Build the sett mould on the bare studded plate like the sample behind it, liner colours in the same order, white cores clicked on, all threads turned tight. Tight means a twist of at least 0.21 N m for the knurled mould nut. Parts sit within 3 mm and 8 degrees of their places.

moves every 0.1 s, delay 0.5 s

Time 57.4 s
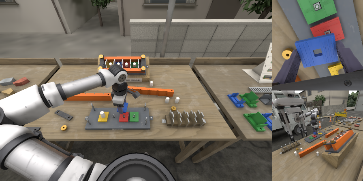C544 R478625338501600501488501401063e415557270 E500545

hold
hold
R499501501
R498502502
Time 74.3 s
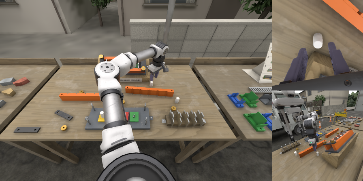C544 R534621404495599513422504438038e472561332 E500545

hold
hold
R499508504
R497517508
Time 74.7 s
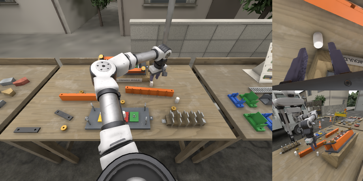C544 R534621402490597522410501456038e470559331 E500545

R496524511
R495526511
R496525509
R497522507500500500500
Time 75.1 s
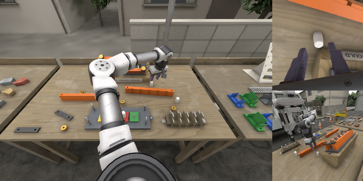C544 R534622402490596524408500461038e470559331 E500545

R498517504
R499513503
R499507502
hold
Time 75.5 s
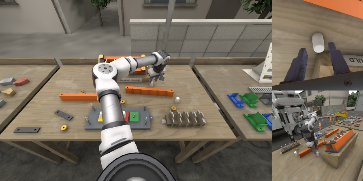C544 R532632406490597524408500460038e471565333 E500545

hold
R500500499500500500481
hold
hold
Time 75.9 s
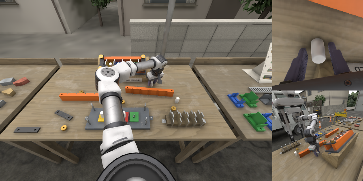C544 R532639408490597524408500460038e472569333 E500545

hold
hold
hold
R500500500500500500496
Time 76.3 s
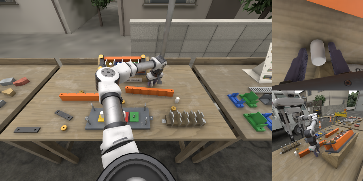C544 R531639408490597524408500460037e471569333 E500545

hold
R500500499
R501500493
R500500486
R499499483
R499499484500500500515
R501500490
hold
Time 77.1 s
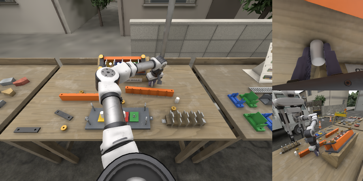C544 R532639407490597524408500460023e471568333 E500545

R500500500
hold
hold
hold
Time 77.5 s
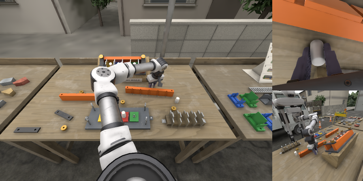C544 R531639401490596524408500461023e467567331 E500545

hold
R500490500
R500480500
R500475500498500499500
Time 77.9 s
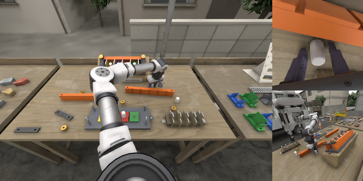C544 R531639401490597524408500461038e467567331 E500545

R501476499495500498504
R501481498491499496500
R502486497488499494500
R502489496487499494500
R502490496487499495500
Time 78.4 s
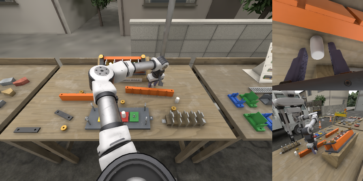C544 R532633400490597524408500461038e467563331 E500545

R502493498492500496500
hold
R499500500500500500500
hold
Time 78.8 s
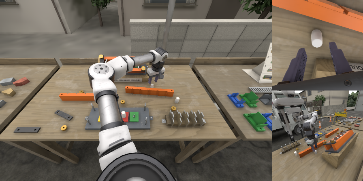C544 R532625399496599510409501460042e469563332 E500545

hold
hold
R500509502
R499518504
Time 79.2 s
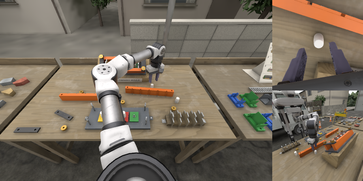C544 R533623399501600500409501459042e470564332 E500545

R499524503
R499524501500499501500
R500522500
R500519500500500500500
R500515500
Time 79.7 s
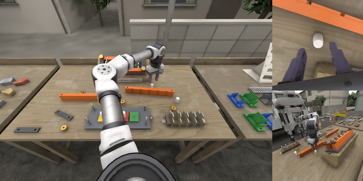C544 R532626399500600500409500459042e471566333 E500545

R500511500
R500506500
hold
hold
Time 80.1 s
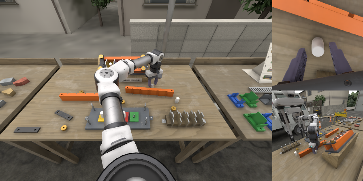C544 R532635400500600500409499458042e471571333 E500545

R500500500500500500460
R501500500500500500460
R501500500500500500460
R500499500500500500461
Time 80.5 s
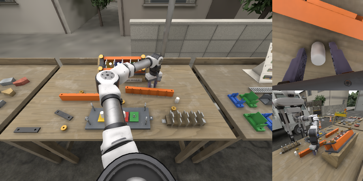C544 R532640400500600500409500459042e471572333 E500545

hold
hold
hold
hold
R500488500
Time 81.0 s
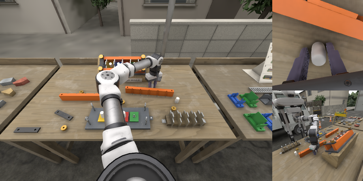C544 R532640400500600500409500459023e471572333 E500545

R500474500
R498462498
R494458494
R483469483
R471485471
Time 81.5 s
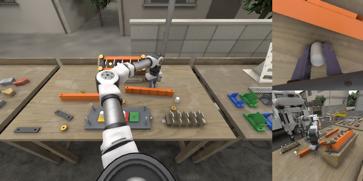C544 R532638400500600500409500459022e471571333 E500545

R465495465
R464498463
R464499462
R464498462
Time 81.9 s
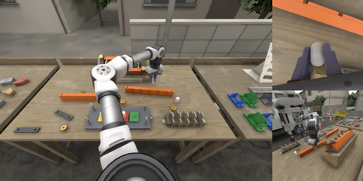C544 R529622396500600500409500459022e466563330 E500545

R464498462500500499500
R464499462
R464499462
R464499463
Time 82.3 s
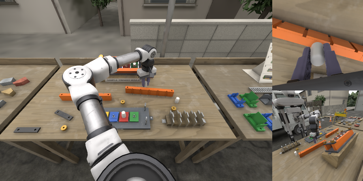C544 R513621381500600500409500459022e447560319 E500545

R464498463
R464498463
R464499463
R465501463
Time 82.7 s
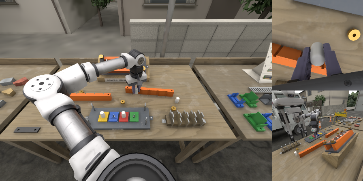C544 R498620365500600501409501459022e431558302 E500545

R468507466e482509454
R472514471
R480518480
R488518488
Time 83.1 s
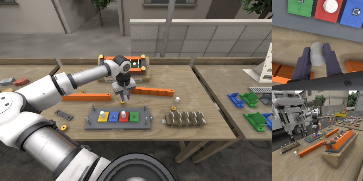C544 R482619349500600501409501459022e419557282 E500545

R495511494
hold
R500500500
hold
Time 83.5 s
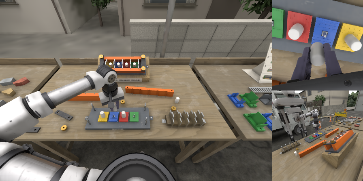C544 R470624336500600500409500459022e413562265 E500545

R500501500
R500503499
R500506498
R500507499
R500507500
R500507500
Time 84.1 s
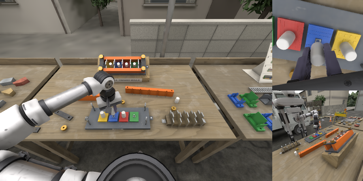C544 R468627335500600500409500459022e412563263 E500545

R500508500
R500508500
R500508500
R500507500
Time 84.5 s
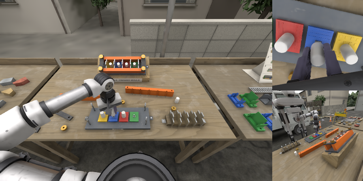C544 R468630334500600500409500459022e412564263 E500545

R500507499
R500508499
R500510499
hold
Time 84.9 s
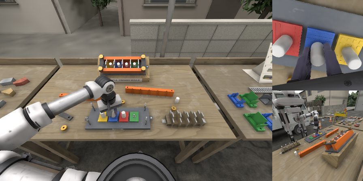C544 R468633334500600500409500459022e412566264 E500545

hold
R500511499
R500512499
R500512499
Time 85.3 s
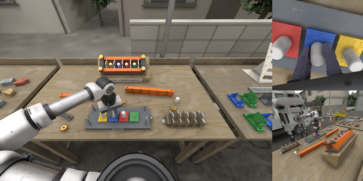C544 R468634335500600501409500459022e411566264 E500545

R500513499
hold
hold
hold
R500505499
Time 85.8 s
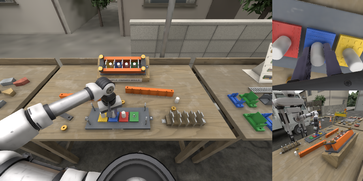C544 R468634335500600501409500459022e411566264 E500545

R500499499
R500498499
hold
hold
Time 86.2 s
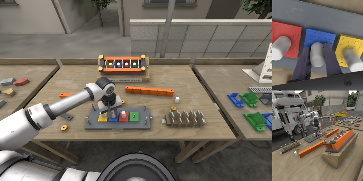C544 R468635335500600501409500459022e411567264 E500545

R500500500500500500500
hold
hold
hold
R500500500500500500512
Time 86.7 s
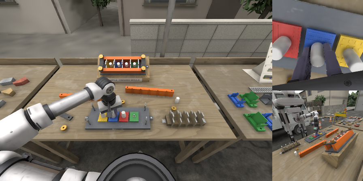C544 R468634334500600501409500459022e412566263 E500545

hold
hold
hold
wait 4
R500485499
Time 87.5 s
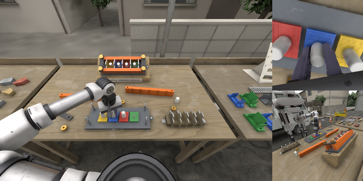C544 R468635335500600501409500459032e412566264 E500545

R502471500
R514467503
R527471508499500500508
R540479512
R548486514
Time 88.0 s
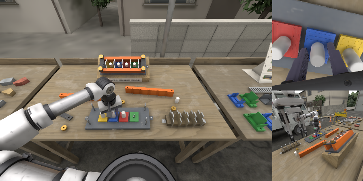C544 R468632334500600501409500459034e412565263 E500545

R551490515
R551491516
R551493516
R552495515
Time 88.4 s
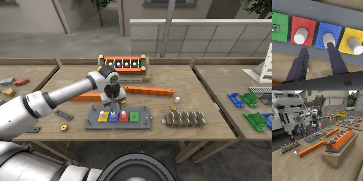C544 R479620337500600500409500459041e415558272 E500545

R552498515
R552500515
R552502515
R551504515
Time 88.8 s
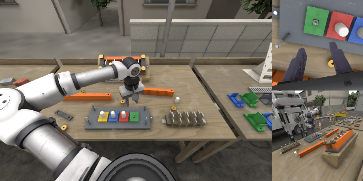C544 R501616344500600500409500459042e426554293 E500545

R551507515
R551509515
R552509515
R551509515
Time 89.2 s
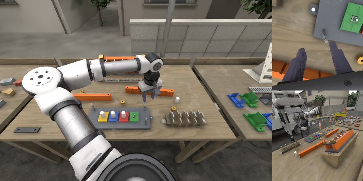C544 R524615350500600499409500459042e442552312 E500545

R550509515
R547508514
R539507512
R530505509
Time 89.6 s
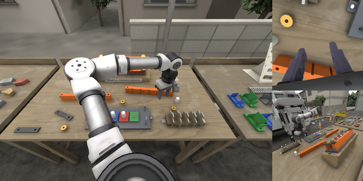C544 R547619356500600499409500459042e461554326 E500545

R516503505500500500500
hold
R500500500
hold
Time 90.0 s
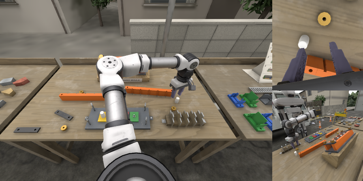C544 R567622362500600499409500459042e480557334 E500545

R500501501
R499508503
R499517506
R499523505
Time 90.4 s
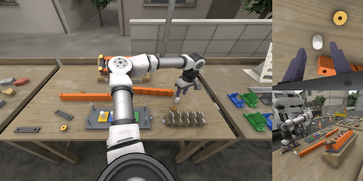C544 R571623363500600499409500459042e485558335 E500545

R499525503
R500523501501500499500
R500520500
R500515500500500500500
R500511500
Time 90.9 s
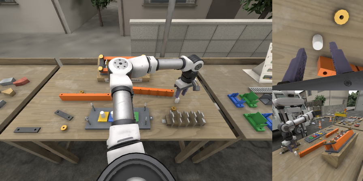C544 R571628365500600499409500459042e485562336 E500545

R500506500
hold
R500500500
R500500500500500500460
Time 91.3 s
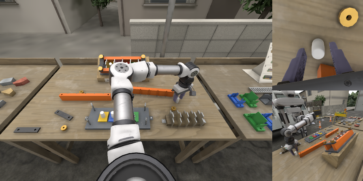C544 R571637365501600500409501459042e485566336 E500545

R500500500500500500460
R500500500500500500460
hold
R500500500500500500462
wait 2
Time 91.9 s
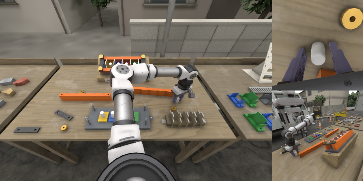C544 R571639365500600500409500459042e485567336 E500545

hold
hold
hold
R496487498
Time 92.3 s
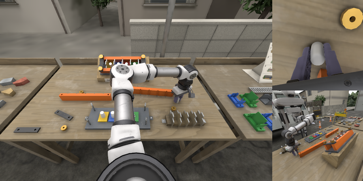C544 R571639365500600500409500459023e485567336 E500545

R490475496
R476473490
R463477484
R456478480
R454479479
R453480479
R453480480
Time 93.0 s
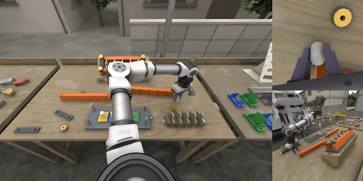C544 R565631363500600500409500459023e479562335 E500545

R453479480
R453480479
R452483479
R451487479
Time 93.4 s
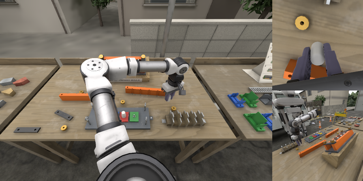C544 R546622355501600500409501459023e460555326 E500545

R451496479e461498456
R453507479500500500500
R459520482
R467529485
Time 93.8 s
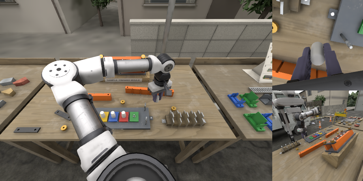C544 R525614346500600500409500459023e441551311 E500545

R477530490
R486524494
R494513497500500500500
hold
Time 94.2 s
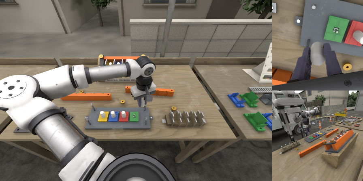C544 R505617337501600500409501459023e426553293 E500545

R500500500
hold
hold
R500503500
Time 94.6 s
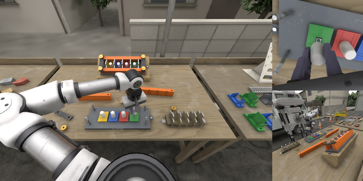C544 R498627334501600500409500459023e421558287 E500545

R500506499
R500507499
R500507500
R500507501
R500508500
R500508500
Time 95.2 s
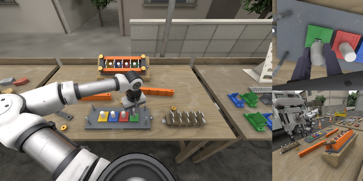C544 R498628334500600500409500459023e421558287 E500545

R500508500
R500507500
R500507499
R501508500
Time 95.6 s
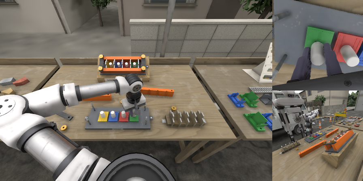C544 R498631334501600500409500459023e421560287 E500545

R500509499
R500509499
hold
hold
